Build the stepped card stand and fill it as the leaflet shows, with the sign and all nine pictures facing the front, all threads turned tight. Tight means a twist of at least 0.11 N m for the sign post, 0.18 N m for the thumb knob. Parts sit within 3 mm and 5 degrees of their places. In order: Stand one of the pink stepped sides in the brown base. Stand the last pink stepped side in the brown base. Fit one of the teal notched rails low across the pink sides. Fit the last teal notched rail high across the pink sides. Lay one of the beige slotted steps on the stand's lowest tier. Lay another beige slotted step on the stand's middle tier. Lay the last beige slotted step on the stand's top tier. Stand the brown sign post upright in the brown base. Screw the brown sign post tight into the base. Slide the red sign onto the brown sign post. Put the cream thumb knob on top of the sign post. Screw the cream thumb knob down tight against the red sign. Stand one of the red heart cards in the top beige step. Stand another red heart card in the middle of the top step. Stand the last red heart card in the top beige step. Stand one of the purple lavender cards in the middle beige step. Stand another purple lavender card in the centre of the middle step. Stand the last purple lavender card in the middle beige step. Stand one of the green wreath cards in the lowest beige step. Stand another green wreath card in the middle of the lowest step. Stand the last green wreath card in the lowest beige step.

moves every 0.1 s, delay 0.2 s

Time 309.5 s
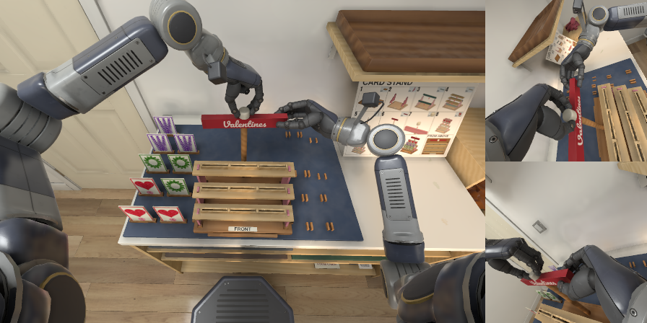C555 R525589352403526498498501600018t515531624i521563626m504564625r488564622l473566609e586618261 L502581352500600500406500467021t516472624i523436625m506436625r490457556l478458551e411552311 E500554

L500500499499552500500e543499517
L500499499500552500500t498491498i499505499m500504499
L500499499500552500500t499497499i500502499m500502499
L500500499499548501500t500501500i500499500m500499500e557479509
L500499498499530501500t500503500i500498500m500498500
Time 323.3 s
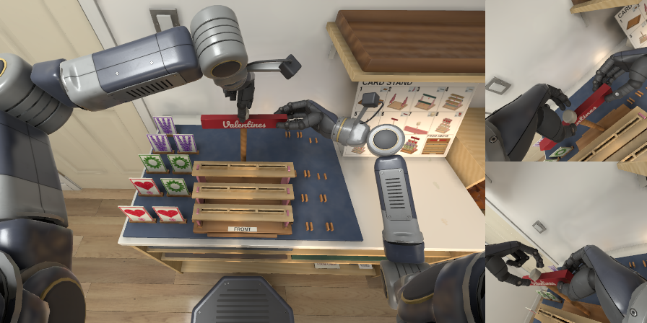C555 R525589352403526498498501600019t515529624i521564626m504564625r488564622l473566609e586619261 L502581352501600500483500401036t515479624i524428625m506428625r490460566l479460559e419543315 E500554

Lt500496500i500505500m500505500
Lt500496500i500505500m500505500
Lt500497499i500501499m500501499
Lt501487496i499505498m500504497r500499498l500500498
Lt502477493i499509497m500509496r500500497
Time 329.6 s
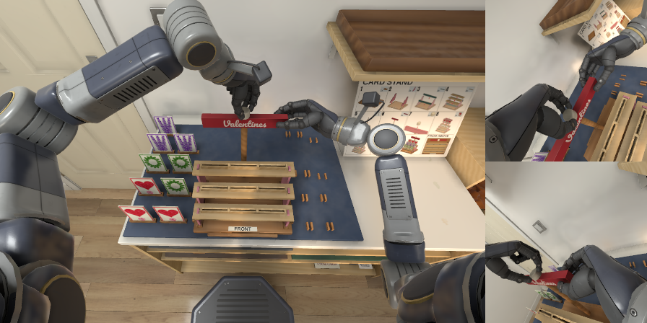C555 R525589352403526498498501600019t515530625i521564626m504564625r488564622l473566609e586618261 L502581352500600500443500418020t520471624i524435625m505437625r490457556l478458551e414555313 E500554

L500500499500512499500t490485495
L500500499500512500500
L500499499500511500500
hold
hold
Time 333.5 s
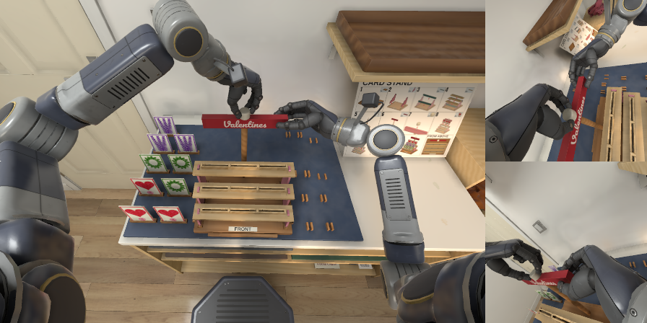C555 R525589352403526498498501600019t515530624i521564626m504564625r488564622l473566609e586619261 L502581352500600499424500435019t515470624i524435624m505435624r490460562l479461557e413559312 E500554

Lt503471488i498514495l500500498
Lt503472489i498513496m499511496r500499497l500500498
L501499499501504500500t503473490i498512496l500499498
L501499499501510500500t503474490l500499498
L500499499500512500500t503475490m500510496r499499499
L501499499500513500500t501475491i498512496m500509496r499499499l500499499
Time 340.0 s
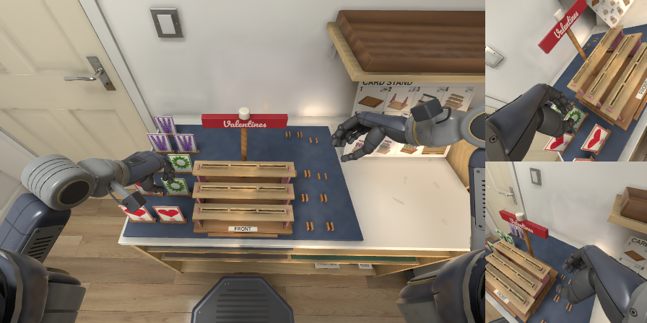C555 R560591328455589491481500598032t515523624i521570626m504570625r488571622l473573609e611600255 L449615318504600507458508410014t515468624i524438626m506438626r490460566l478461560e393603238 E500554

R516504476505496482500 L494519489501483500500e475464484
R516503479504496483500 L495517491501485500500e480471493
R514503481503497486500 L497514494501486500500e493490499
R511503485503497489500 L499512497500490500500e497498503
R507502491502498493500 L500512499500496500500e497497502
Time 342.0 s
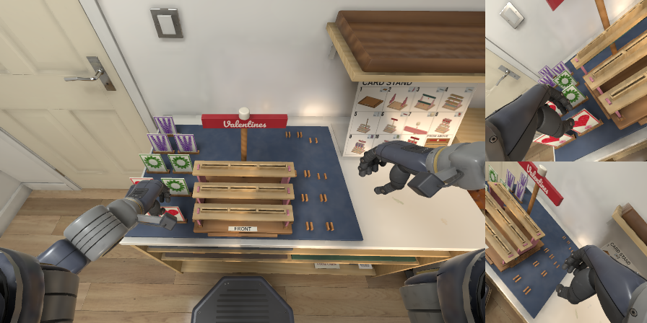C555 R573596311500600499471501596032t515523624i521570626m504570625r488571622l473573609e614597240 L445631312500599510498510401015t515468624i524438626m506438626r490460566l478461560e388593225 E500554

L500514500t500495500i500506500m500506500e494493507
R500500499 L500509500t500495500i500506500m500506500e495495505
L500504500t500496500i500506500m500506500e497497503
Lt500496500i500506500m500506500
hold
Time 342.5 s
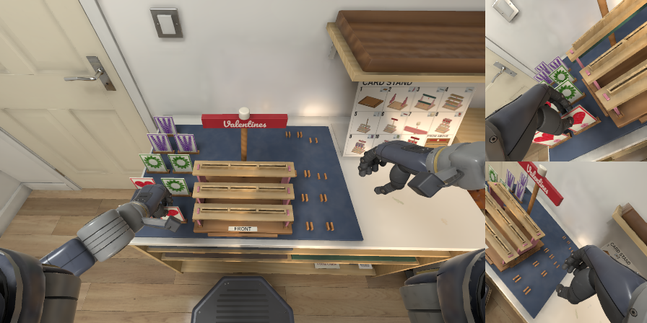C555 R573596311500600499471501596032t515523624i521570626m504570625r488571622l473573609e614597240 L445638312500600509499509400005t515463624i524444626m506444626r490460566l478461560e385590229 E500554

Lt501493498i498504498m500503498r500500499l500500499
Lt502485494i498506497m499506496r500500497l501500497
Lt502479491i497509496m499508495
L500495499t502481492i498509496m499509495r500500497l501499497e497497503
L500490499t502481492i497511495m499510494r500500497e493492507
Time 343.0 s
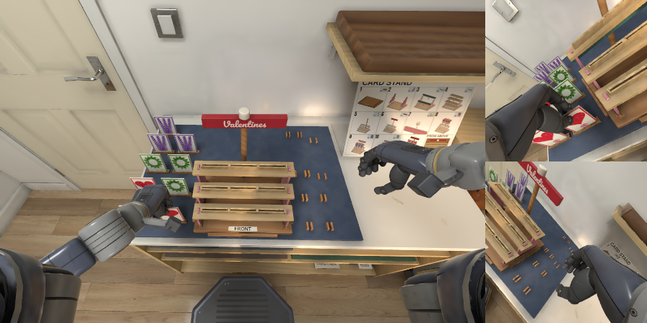C555 R573596311500600499471501596032t515523624i521570626m504570625r488571622l473573609e613597240 L445638312500600509499509400000t515461624i524448626m506447626r490460565l479461558e385589229 E500554

L500488499r500500497l500500498e492490509
L500489499i497510496r500500497l500500498e493490509
Le495493506
L500498499m500509495r500499497l500499498
hold
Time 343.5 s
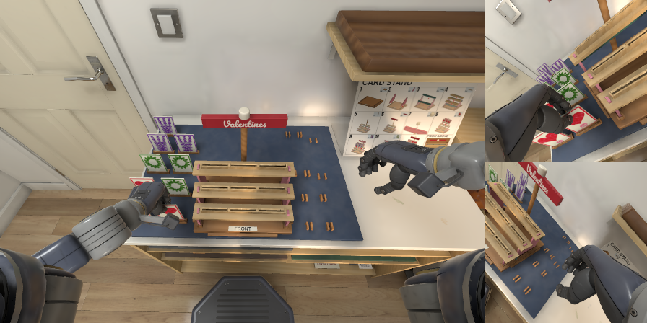C555 R573596311500600499471501596032t515523624i521570626m504570625r488571622l473573609e613597240 L445634312500600509499509400000t515460624i523448625m505448625r490460560l479460554e382586233 E500554

hold
Li498511496r499499499l500499498
hold
L500499499
L500494501r500499499e496495507
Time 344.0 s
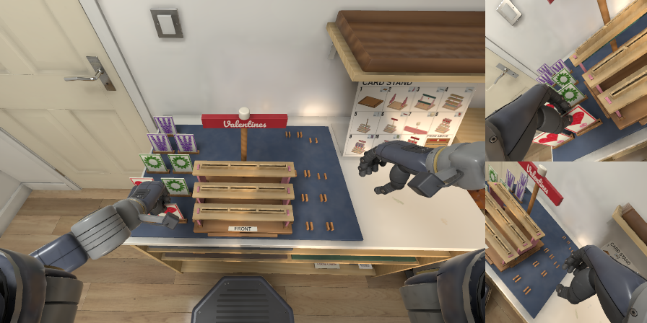C555 R573596311500600499471501596032t515523624i521570626m504570625r488571622l473573609e613597240 L445633312500600509499509400000t515460624i523447626m506448625r490459557l478459552e381585233 E500554

L500488505e491489515
L500479511e489484523
L500469516501501499500e491481528
L501460519e491480531
L503455521500501499500e493479537
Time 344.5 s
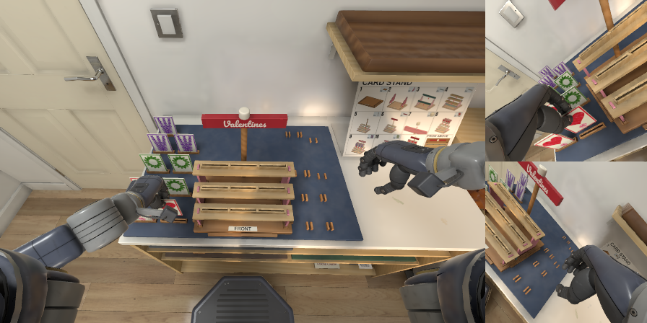C555 R573596311500600499471501596032t515523624i521570626m504570625r488571622l473573609e613597240 L445628315500600509499509400000t515460624i523448626m506448625r490458556l478458551e379581240 E500554

L513455519e497481548
L525458515501501499500e505482558
L537464509e513482568
L544470504501500499500e524482573
L547475501e533482572
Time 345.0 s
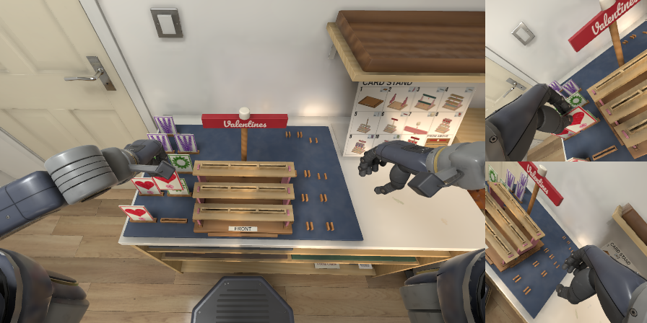C555 R573596311500600499471501596032t515523624i521570626m504570625r488571622l473573609e614597240 L451605326502599510497510401000t515460624i523448626m506448625r490458556l478458551e377569263 E500554

L549478499500501499500e541482566
Re502497498 L550479498500501499500e548481559
L550481498501501499500e553478551
L551483498501501499500e552468541
L551484499500501499500e551458530
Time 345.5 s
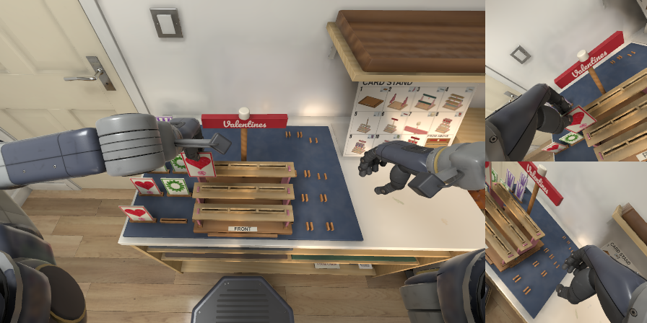C555 R573596311500600499471501596032t515523624i521570626m504570625r488571622l473573609e614597239 L477591327504599511497511401000t515460624i523448626m506448625r490458556l478458551e397559300 E500554

L551486502500501498500e551462521
L551489505e550479517
L549496511501501498500e547492513
L545506515
L533516517501501498500
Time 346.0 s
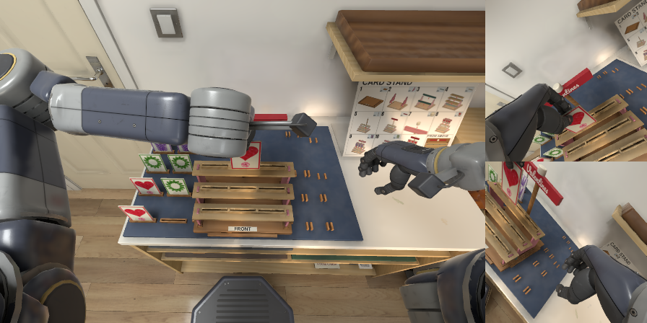C555 R573596311500600499471501596032t515523624i521570626m504570625r488571622l473573609e614596239 L505583328506599511496511401000t515460624i523448626m506448625r490458556l478458551e426542317 E500554

L519523517
L507521512
L500515506t501481492m500509496r500499500
L498508502
L498502500
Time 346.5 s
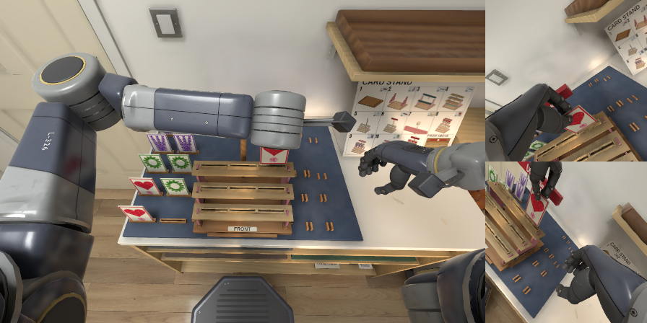C555 R573596311500600499471501596032t515523624i521570626m504570625r488571622l473573609e613596239 L521591337508599512495512401000t515460624i523448626m506448625r490458556l478458551e439546320 E500554

hold
hold
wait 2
R499499499
hold
hold
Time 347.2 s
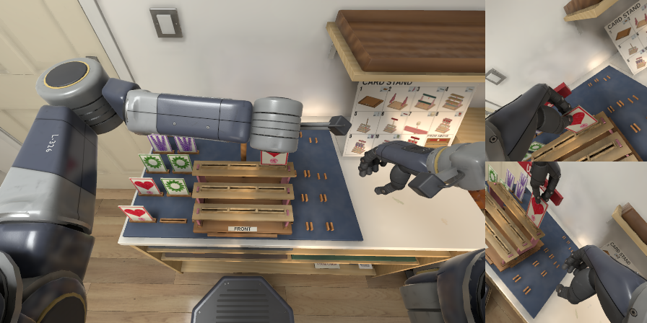C555 R573596311500600499471501596032t515523624i521570626m504570625r488571622l473573609e614596239 L521593337508599512495512401000t514460624i523448626m507448626r490457556l478458551e439547320 E500554

L499501498501498500500
L499502497502496501500e507497501
L499504497502497501500
L499505498
L499506498500500501500
L499505499500500502500
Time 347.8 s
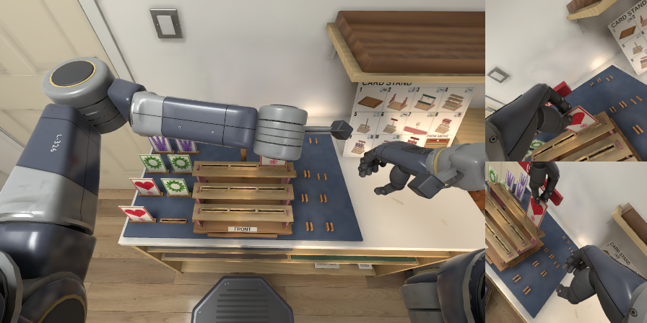C555 R573596311500600499471501596032t515523624i521570626m504570625r488571622l473573609e613597239 L521595337507599514499514401000t514460624i523448626m507448626r490457556l478458551e441547321 E500554

hold
hold
hold
L502501499500500502500i499510496m498510495
L504503499500500504500
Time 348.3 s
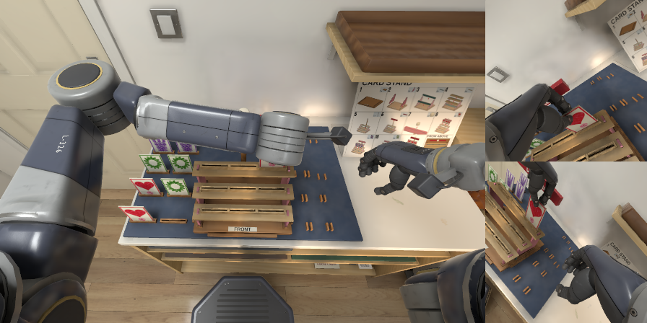C555 R573596311500600499471501596032t515523624i521570626m504570625r488571622l473573609e613597239 L521597337505599514498514401000t514460624i523448626m507448626r490457556l478458551e442548321 E500554

L503505498501500503500
L501505498t502481493i497508497
hold
hold
hold
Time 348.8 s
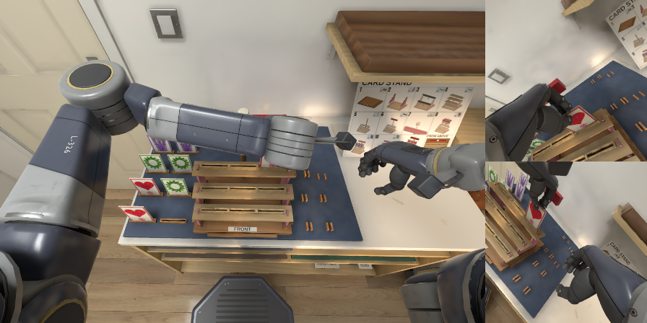C555 R573596311500600499471501596032t515523624i521570626m504570625r488571622l473573609e613597239 L523599337501599515498515401000t515461624i525448626m506448626r490457556l478458551e445549321 E500554

Lt502481492i498510496
hold
L499500499
Lt501485494i498507497m500507496
Lt500495498i499502499m500502499
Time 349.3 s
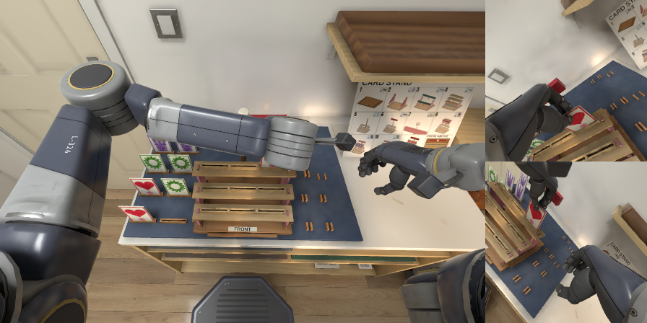C555 R573596311500600499471501596032t515523624i521570626m504570625r488571622l473573609e613597239 L523599337501599515498515401000t515460624i525448626m506448626r490457556l478458551e445549321 E500554

Lt500501500i500499500m500499500
Lt500502500i500498500m500498500
Lt500503500i500497500m500497500
Lt500504500i500496500m500496500
Lt500505500i499493500m500494500r500502503l500501504
Lt500503500r500501503l500501503
Lr500502506l501502505
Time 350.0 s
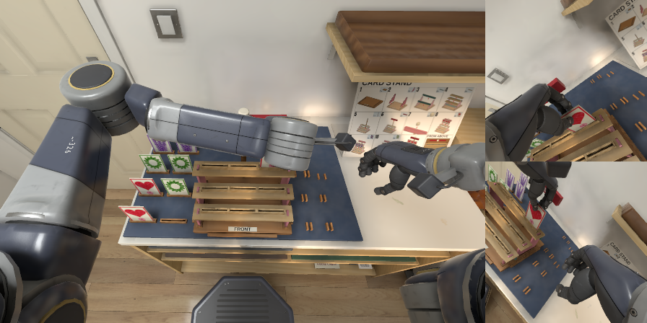C555 R573596311500600499471501596032t515523624i521570626m504570625r488571622l473573609e613597239 L523599337501599515498515401006t515465624i525444626m506444626r490457556l478458551e445549321 E500554

Lr500501504l500500503
Ll500500503
Lr500500502l500500502
Lr500500502
Lr500500502l500500501
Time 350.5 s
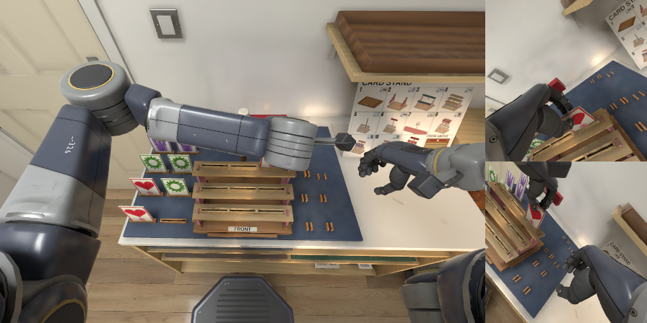C555 R573596311500600499471501596032t515523624i521570626m504570625r488571622l473573609e613597239 L523599337501599515498515401014t515468624i524439626m506439626r490459563l478460557e445549321 E500554

Lr500500502l501500501
hold
L498499499503500500500
L498498499506499501500t500496500i500506499m500505499l500501501
Lm500506499
Lt500496500i500506500m500505500e500496500
L499500499t500496500i500504500m500505500
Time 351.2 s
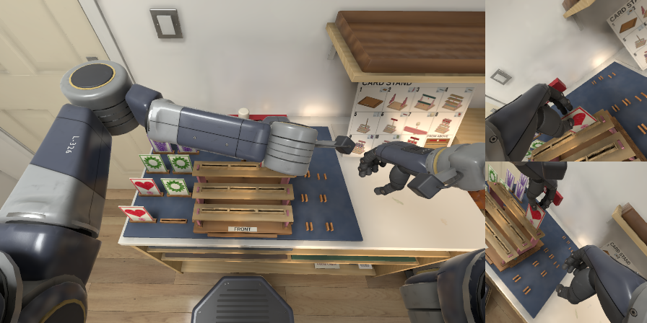C555 R573596311500600499471501596032t515523624i521570626m504570625r488571622l473573609e613597239 L523599337500598519498519402011t515467624i524440626m506440626r490459566l479461559e446548321 E500554

Lt500496500i500505500m500505500
Lt500498500
Lt501496499i499502499m500501499
Lt501491497i498502499m499502498r500500498l500499498
Lt501488495i498504498m499504497r500500497l501500497
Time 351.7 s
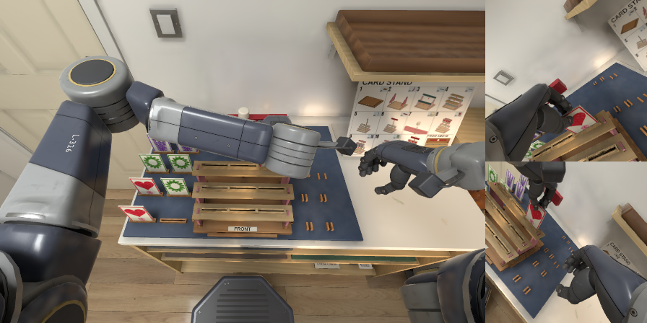C555 R573596311500600499471501596032t515523624i521570626m504570625r488571622l473573609e614596239 L523598337500598520499520402000t515463625i524448626m507447626r490459566l479461560e447547321 E500554

Lr500500497l501499497
Li499507497m500506497r500500497l501499497
Lt501490497i499506498r500500497
Lr500500497l500500498
Lr500500497l500500498
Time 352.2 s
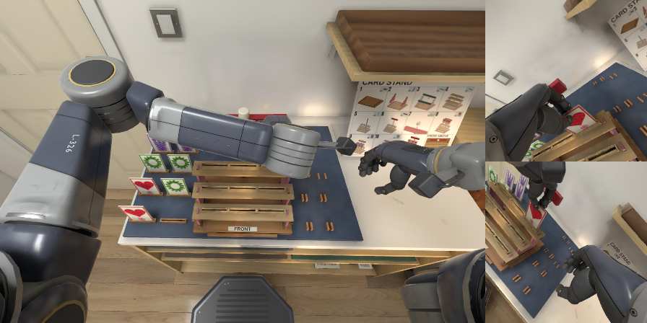C555 R573596311500600499471501596032t515523624i521570626m504570625r488571622l473573609e614596239 L522599337500598520499520402000t515461624i523448625m506447625r490459562l479460556e447547321 E500554

hold
Lt502489496r500499497l500499498
hold
hold
Lr499499499l500499499
Lt501492498i499504499m499504499
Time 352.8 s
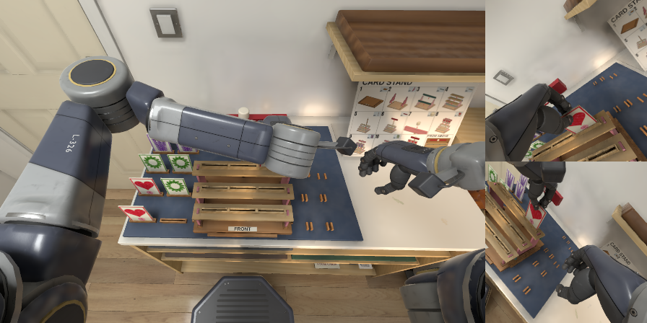C555 R573596311500600499471501596032t515523624i521570626m504570625r488571622l473573609e614596239 L522599337500598520499520402000t515461624i524448625m507447625r490459557l478459552e447547321 E500554

Lt500497499i500501499m500501499r500499500
Lt500501500i500499500m500499500r501501500l500501501
Lt500502500i500498500m500498500
Lt500503500i500497500m500497500
Lt500504500i500496500m500496500
Li500494500m500495500r500502502l500500502
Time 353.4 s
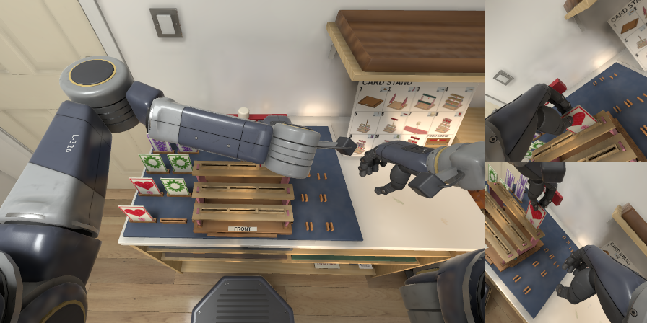C555 R573596311500600499471501596032t515523624i521570626m504570625r488571622l473573609e614596239 L522599337500598520499520402003t515463624i524446626m507445625r491459556l478459552e447547321 E500554

Lm500496500r499501506l500500503
Ll501501503
Lr500500504l500501502
Lr500500502l501502503
Lr500500502l501501504
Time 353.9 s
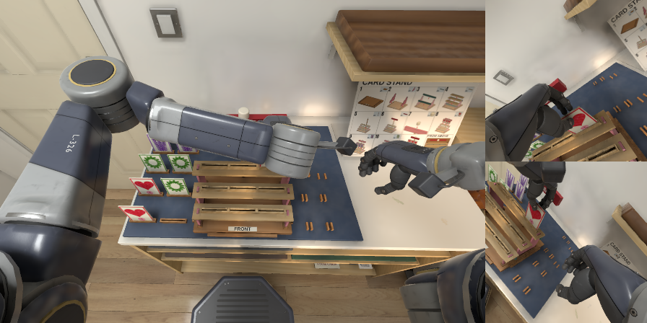C555 R573596311500600499471501596032t515523624i521570626m504570625r488571622l473573609e614596239 L522599337500598520499520402012t515467624i524440625m507440625r490460562l478460555e447547321 E500554

Lr500500502l501501503
Lr500500502l500500502
hold
hold
L499494499
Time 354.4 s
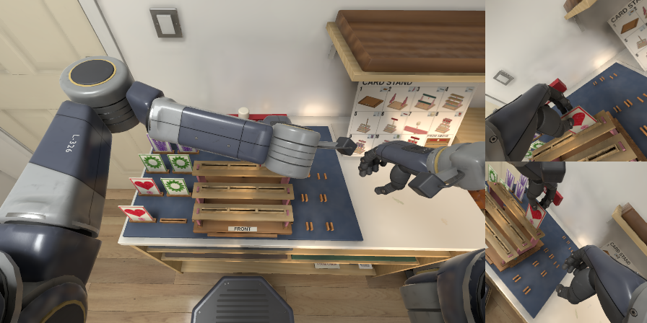C555 R573596311500600499471501596032t515523624i521570626m504570625r488571622l473573609e614596239 L522599337500598520499520402012t515467624i524439625m507440625r490460565l479461559e447547321 E500554

L498487498t500501500i500499500m500499500
L496477497
L491470495e491484498
L474475493e474486497
L458486492499500500500e457493495
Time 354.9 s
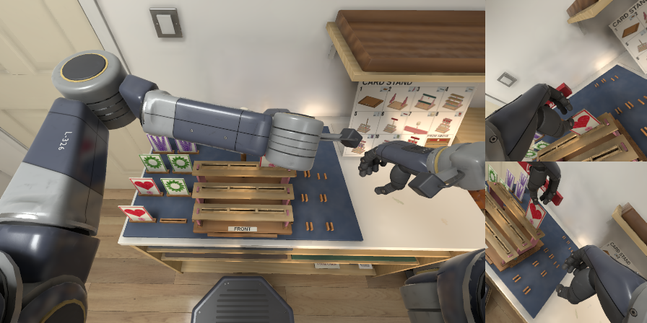C555 R573596311500600499471501596032t515523624i521570626m504570625r488571622l473573609e613596239 L522591336500598520499520402014t515468624i524439625m507439625r490460566l479461560e446545321 E500554

L448499492498500500500e449501491
L446508492498500500500e446505486
L448513491498500500500e446509482
L450515491e446511477
L449516492499500500500e445509468
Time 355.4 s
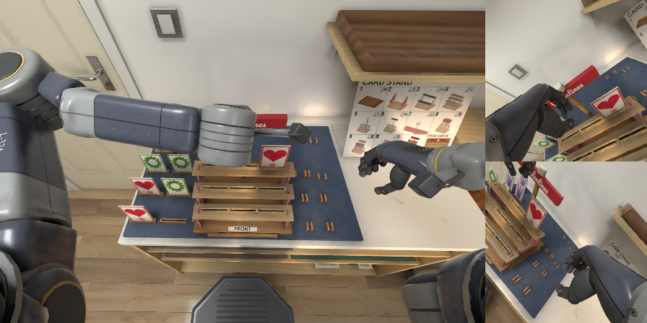C555 R573595311500600499471501596032t515523624i521570626m504570625r488571622l473573609e614596239 L498589333501598518498518402014t515468624i524439626m507439625r490460566l479461560e424542316 E500554

L449517493498500500500
L449517493
L449516493498500500500e449511443
L448516493e455507433
L448516493499499501500e461506428
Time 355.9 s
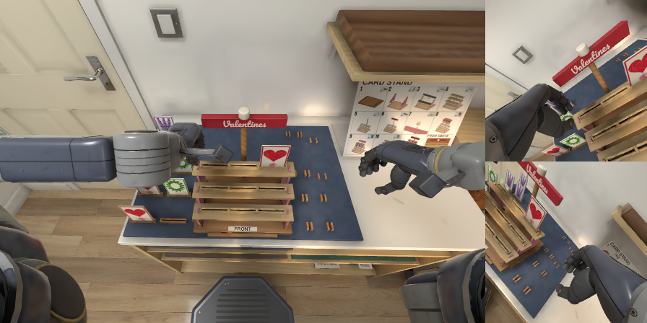C555 R573595311500600499471501596032t515523624i521570626m504570625r488571622l473573609e614596239 L470598329501599515498515401014t515468624i524439626m507439625r490460566l479461560e393548297 E500554

L450517490499499500500e472506424
L452519487498500500500e480504421
L455522481e490502421
L458523477499500500500e499500422
L461526475e508499429
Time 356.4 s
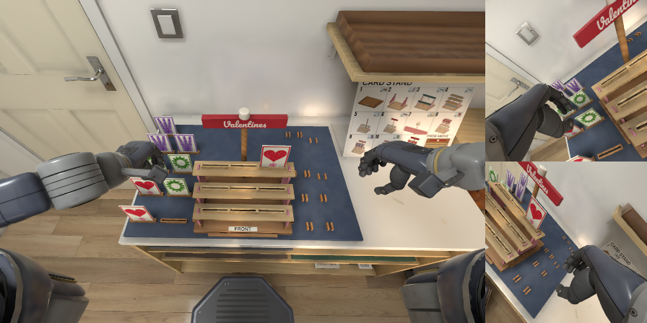C555 R574596311500600499471501596032t515523624i521570626m504570625r488571622l473573609e614597239 L443609324500599512498512401014t515468624i524439626m507439625r490460566l479461560e374552256 E500554

L464529476499499500500e511491443
L472531482e509490468
L481531489e505497488
L490524496e501506497
L497515499
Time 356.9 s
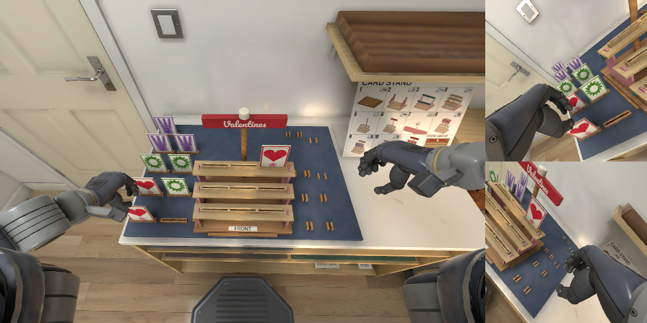C555 R574596311500600499471501596032t515523624i521570626m504570625r488571622l473573609e614597240 L424624313500599511499511401014t515468624i524439626m507439625r490460566l479461560e377550224 E500554

L500507500
hold
hold
hold
hold
L500500499
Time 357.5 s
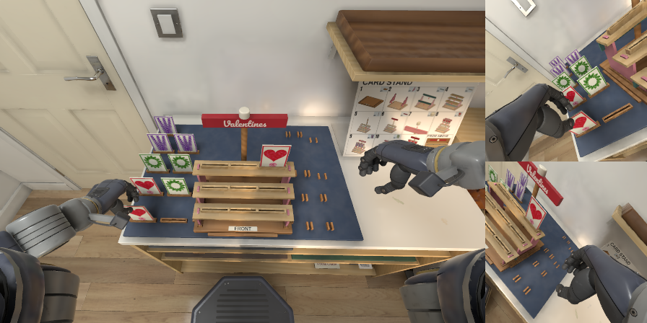C555 R574595311500600499471501596032t515523624i521570626m504570625r488571622l473573609e614596240 L422630312500599511499511401014t515468624i524439626m507439625r490460566l479461560e377553223 E500554

hold
L500503499
L500507499
L500513500499499500500e498509505
L500517501t500496500i500505500m500504500e497510508
L500514501m500505500e499510506
L500509500t500496500i500506500m500505500e500508501
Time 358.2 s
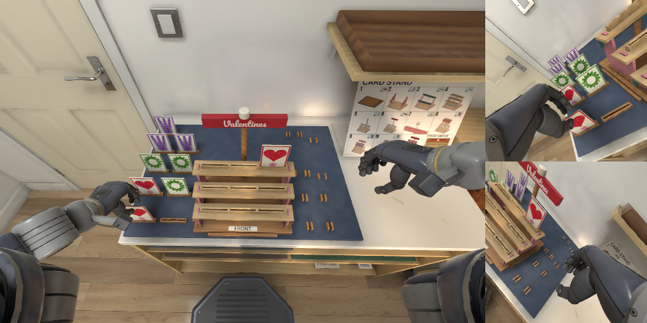C555 R574596311500600499471501596032t515523624i521570626m504570625r488571622l473573609e614597240 L422634312500600510499510400014t515468624i524439626m507439625r490460566l479461560e377556223 E500554

Lt500496500i500506500m500505500e501504501
L500501499t500496500i500506500m500505500
Lt500496500m500505500
Lt501497499i499503499m499502499
Lt501489496i498506497m499504497r500499498l500499498
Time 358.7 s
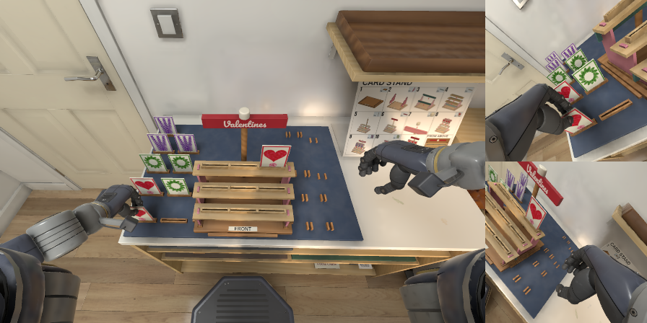C555 R574596311500600499471501596032t515523624i521570626m504570625r488571622l473573609e614597240 L422638313500600510500510400001t515462624i524447626m507446626r490460566l479461560e376559225 E500554

L500499499t502482492i497509495m499507495r500500497l501500497
L500495499t502481492i498509496m499508496r500500497l501499497
L500490499i498510496m499509496r500500497l501499497
L501488499r500500497
L501489499r500500497l500500498
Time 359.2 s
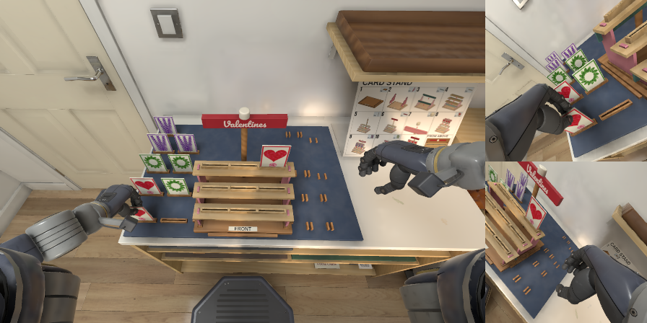C555 R574596311500600499471501596032t515523624i521570626m504570625r488571622l473573609e614597240 L422638313500600510500510400000t515460624i524448625m506447625r490460563l479461557e376559225 E500554

L500493499r500500497l500500498
hold
Lm500509495r500499498l500499498
hold
hold
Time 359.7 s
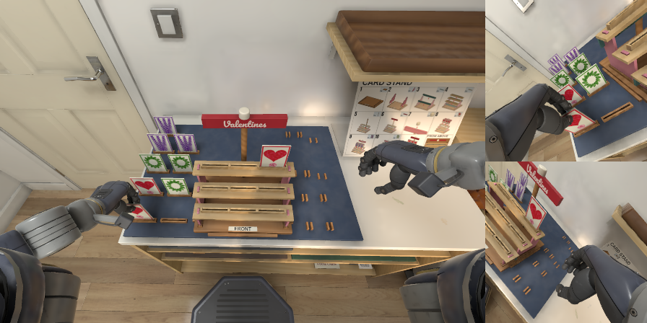C555 R574596311500600499471501596032t515523624i521570626m504570625r488571622l473573609e614597240 L422633313500600510500510400000t515461624i524448625m506447625r490460558l479460553e376554225 E500554

L504496502r499499499l500499499
L508491505
L514483510
L520475514r500498499e493493531
L524467517501500500500e495485539
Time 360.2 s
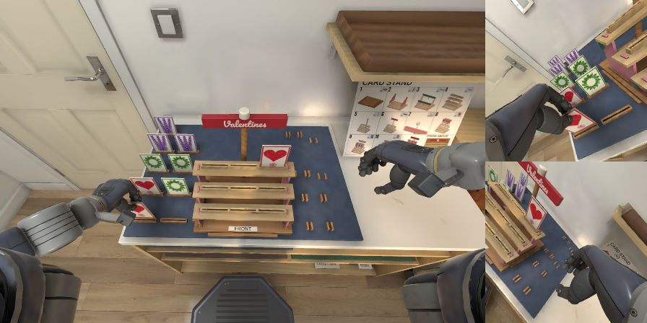C555 R574596311500600499471501596032t515523624i521570626m504570625r488571622l473573609e614597240 L424632314500600510500510400000t515461624i524449625m507448625r490459557l478458552e375554227 E500554

L526461518e497478543
L532461515e500481548
L538464512e504486555
L542469510501499499500e510488561
L544473508
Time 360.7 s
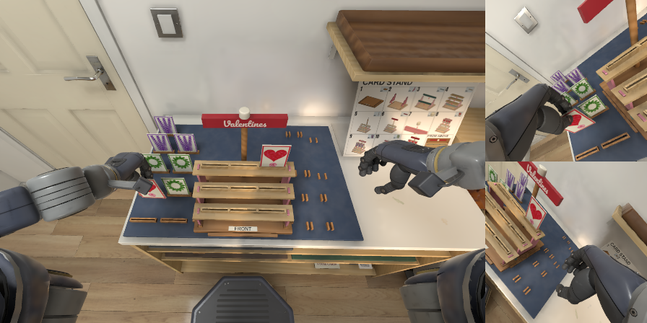C555 R574595311500600499471501596032t515523624i521570626m504570625r488571622l473573609e614596240 L438613323500599510500510401000t515461624i524449625m507448625r490457556l478458551e373545249 E500554

L546475507
L548476507
L549477506501500499500
L549478505
L549480505
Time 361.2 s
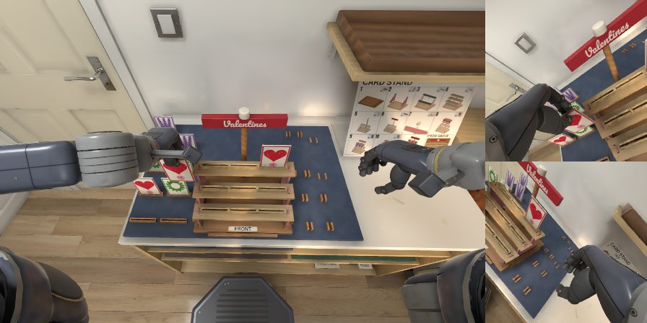C555 R574595311500600499471501596032t515523624i521570626m504570625r488571622l473573609e614596240 L463598328501599511501511401000t515461624i524449625m507448625r490457556l478458551e385540284 E500554

L549482506500500499500
L550484508501499499500e552489534
L548489509501499499500e551490527
L539501511501500499500e540499519
L527512511501500499500
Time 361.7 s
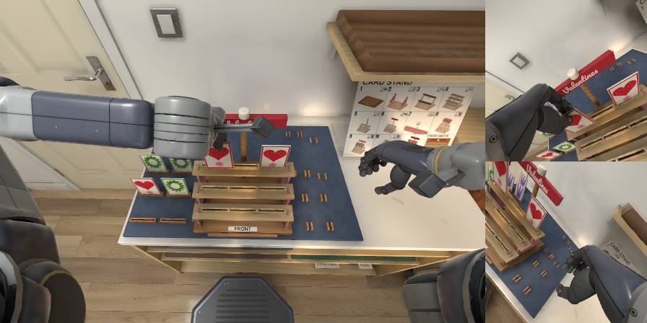C555 R573595311500600499471501596032t515523624i521570626m504570625r488571622l473573609e614596239 L490588332503599512502512401000t515461624i524449625m507448625r490457556l478458551e411535309 E500554

L513515509
L503512505
L498506502
L498501500
hold
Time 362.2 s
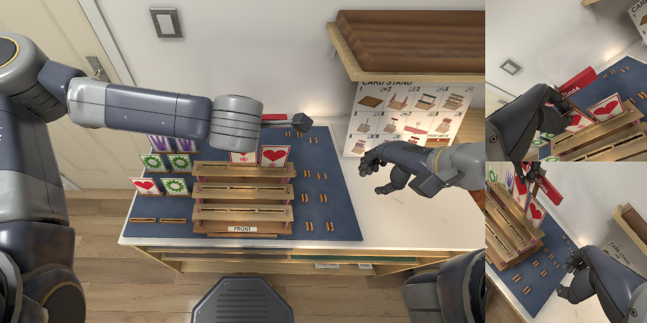C555 R573596311500600499471501596032t515523624i521570626m504570625r488571622l473573609e613596239 L503592337503599513503513401000t515461624i524449625m507448625r490457556l478458551e425537316 E500554

Lt503482493
hold
hold
hold
L499502497500499499500
L500504497
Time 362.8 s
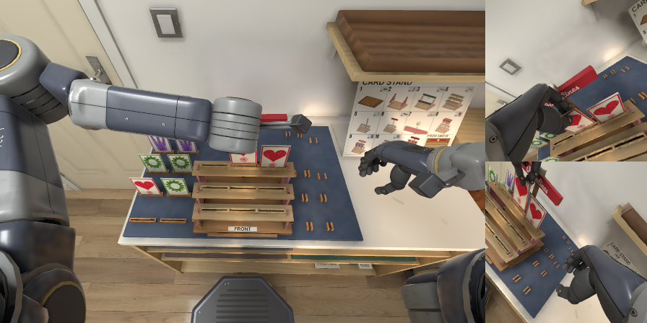C555 R573596311500600499471501596032t515523624i521570626m504570625r488571622l473573609e614597239 L503593338503599513502513401000t515461624i524449625m507448625r490457556l478458551e424538316 E500554

L499505498
L498506499
L499506499
L500504498500500501500
L500502498
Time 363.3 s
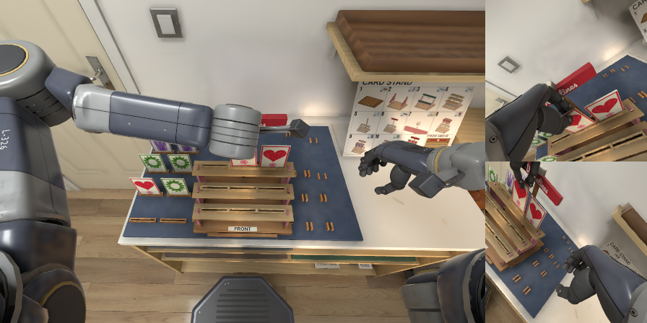C555 R573596311500600499471501596032t515523624i521570626m504570625r488571622l473573609e614597239 L503596337504599513503513401000t515461624i524449625m507448625r490457556l478458551e425539316 E500554

L499501499
hold
hold
L501502499500500503500
L504504499501500505500
